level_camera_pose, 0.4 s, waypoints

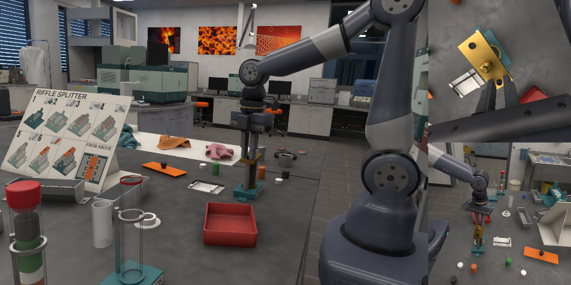R 108 211 814, 0 100 0, 77 0 -64, 16. Base. Camera 341, 1 22 98, 100 -5 0
R527553453500600500577500436016 B500500500

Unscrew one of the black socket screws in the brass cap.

R527553453500600500523500403016
